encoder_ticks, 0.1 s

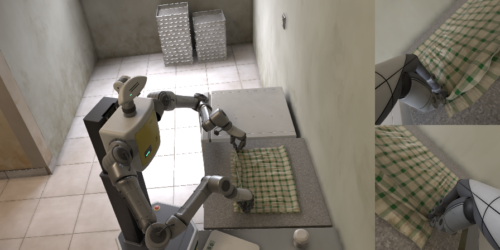R joints 48 46 -54 117 41 -72 46, 637 -114 32, 0 0 -100, 89 46 0, 0, tips 18 45 134, 26 55 136, 5 53 134, -11 51 132. L joints 18 57 -33 139 26 -90 64, 515 283 25, 0 0 -100, -100 -6 0, 0, tips 17 -40 134, 25 -51 135, 8 -51 135, -11 -51 132. Torso joints 707. Camera 874 -1116 1367, -33 71 -62, 93 34 -11
2595,2573,1434,3376,2509,1233,2574,0,18,45,134,26,55,136,5,53,134,-11,51,132,2254,2691,1668,3634,2339,1026,2773,0,17,-40,134,25,-51,135,8,-51,135,-11,-51,132,707

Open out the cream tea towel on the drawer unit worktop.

2591,2571,1431,3372,2504,1236,2572,0,21,75,119,20,34,126,5,45,130,-11,52,132,2245,2688,1661,3628,2326,1035,2771,0,21,-71,120,20,-34,127,6,-42,130,-11,-51,132,707
